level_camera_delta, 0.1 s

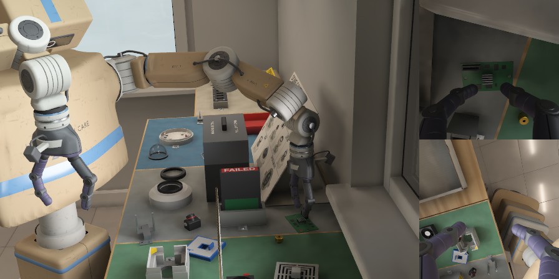R -293 478 954, 0 100 0, -95 0 32, 64, tips 0 -40 146, 0 40 147. L 194 717 1323, 0 100 0, 27 0 -96, 30, tips 0 24 146, 0 -23 146. Base. Camera 1526, -2 36 93, 100 6 0

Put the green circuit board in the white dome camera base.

R500500500500500500501t500500499i500500500 L500506501500500500501t500500500i500500500 B500500500
